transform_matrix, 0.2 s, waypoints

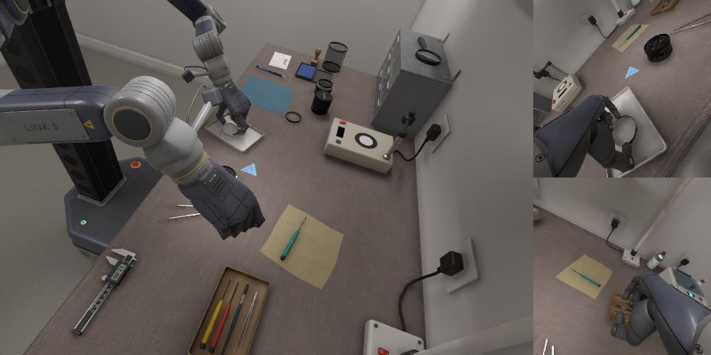R 609 -342 162, 2 15 -99, 99 -17 0, 13, tips 17 28 106, 18 67 108, 7 44 74, -10 41 66, -22 39 59. L 457 47 10, 0 0 -100, -94 34 0, 32, tips 15 -15 110, 15 -79 112, 6 -44 65, -10 -42 58, -21 -41 52. Camera 685 -605 596, -8 65 -75, 94 30 16
right matrix: 0.170 0.985 0.025 0.609 0.973 -0.172 0.154 -0.342 0.156 -0.002 -0.988 0.162; gripper: 0.013; thumb: 0.017 0.028 0.106; index: 0.018 0.067 0.108; middle: 0.007 0.044 0.074; ring: -0.010 0.041 0.066; little: -0.022 0.039 0.059
left matrix: -0.336 -0.942 0.004 0.457 -0.942 0.336 -0.002 0.047 0.000 -0.004 -1.000 0.010; gripper: 0.032; thumb: 0.015 -0.015 0.110; index: 0.015 -0.079 0.112; middle: 0.006 -0.044 0.065; ring: -0.010 -0.042 0.058; little: -0.021 -0.041 0.052

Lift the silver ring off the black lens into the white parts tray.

right matrix: 0.166 0.986 0.029 0.609 0.973 -0.169 0.155 -0.342 0.157 0.002 -0.988 0.161; thumb: 0.017 0.027 0.106; middle: 0.007 0.044 0.073; ring: -0.010 0.041 0.065; little: -0.021 0.040 0.059
left gripper: 0.017; thumb: 0.015 -0.018 0.111; index: 0.016 -0.077 0.111; ring: -0.010 -0.043 0.058; little: -0.022 -0.041 0.053
